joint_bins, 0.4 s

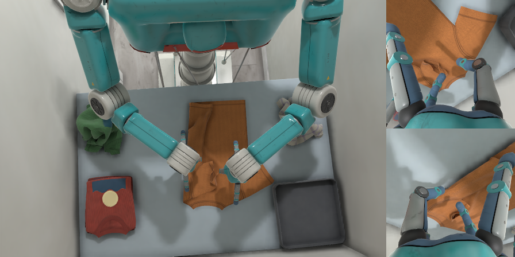R joints 42 7 -39 83 34 -107 -39, 438 -64 875, -1 0 -100, -3 100 0, 34, tips 0 -24 123, 95 0 110, 0 24 123, -95 0 110. L joints 49 16 -44 83 40 -102 -40, 484 100 899, 10 4 -99, 7 100 4, 33, tips 0 23 123, 96 0 109, 0 -23 123, -96 0 109. Torso joints 531. Base. Camera 469 -39 1932, -13 1 -99, 4 100 0

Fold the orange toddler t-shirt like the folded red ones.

128 128 128 128 128 128 128 70 128 128 128 128 128 128 128 128 128 128 128 128 121 124 163 111 122 114 81 68 128 128 128 128 128 128 128 128 128 128 128 128 128 128 128 128
